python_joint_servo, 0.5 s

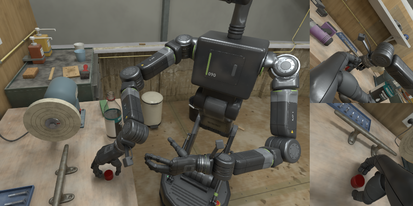R joints 72 23 -81 65 37 -89 100, 615 -219 903, 0 0 -100, 57 -82 -1, 48, tips 15 15 124, 24 79 126, 6 78 125, -10 40 66, -21 39 59. L joints 32 20 -43 87 109 -28 18, 496 -71 1020, -21 -98 0, -98 21 0, 96, tips 15 12 123, 21 -106 124, 4 -106 125, -13 -107 122, -28 -104 102. Torso joints 354. Camera 917 142 1535, -72 -41 -56, -52 85 4
right.servo_j([1.251, 0.394, -1.422, 1.141, 0.652, -1.561, 1.738])
right.gripper.move(0.048)
right.move_thumb(0.015, 0.015, 0.124)
right.move_index(0.024, 0.079, 0.126)
right.move_middle(0.006, 0.078, 0.125)
right.move_ring(-0.010, 0.040, 0.066)
right.move_little(-0.021, 0.039, 0.059)
left.servo_j([0.566, 0.346, -0.746, 1.516, 1.896, -0.483, 0.319])
left.gripper.move(0.096)
left.move_thumb(0.015, 0.012, 0.123)
left.move_index(0.021, -0.106, 0.124)
left.move_middle(0.004, -0.106, 0.125)
left.move_ring(-0.013, -0.107, 0.122)
left.move_little(-0.028, -0.104, 0.102)
torso.move(0.354)

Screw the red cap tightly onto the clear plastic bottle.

right.servo_j([1.247, 0.394, -1.423, 1.140, 0.649, -1.558, 1.741])
right.gripper.move(0.037)
right.move_thumb(0.015, 0.021, 0.124)
right.move_index(0.024, 0.072, 0.126)
right.move_middle(0.006, 0.072, 0.125)
right.move_ring(-0.010, 0.040, 0.067)
right.move_little(-0.021, 0.039, 0.060)
